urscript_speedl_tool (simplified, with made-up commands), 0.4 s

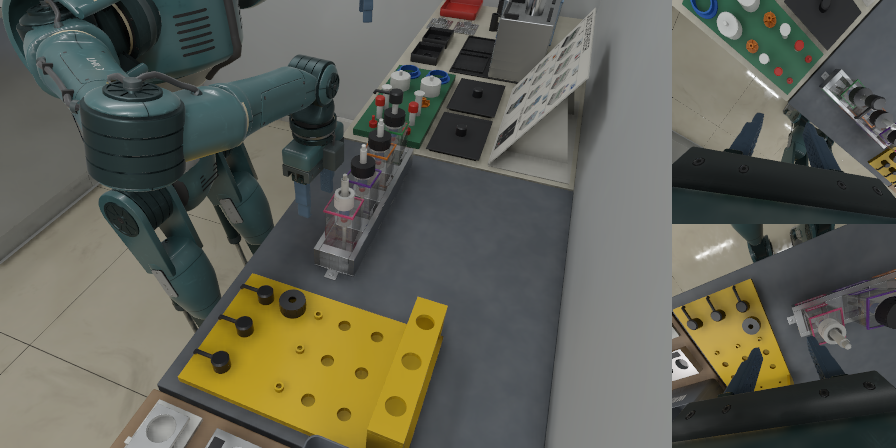R -35 533 641, 0 100 0, 48 0 88, 63. L 67 423 1172, 1 100 0, 9 0 -100, 56. Base. Camera 740, 0 68 73, 100 0 0

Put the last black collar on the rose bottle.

right: speedl(in_tool([0.005, -0.148, 0.226, -0.02, 0.00, -0.70]), a=5)
right: rq_move(110)
left: speedl(in_tool([0.000, 0.000, 0.000, 0.00, 0.00, 0.00]), a=5)
left: rq_move(126)
set_base([0.000, 0.000, 0.000])
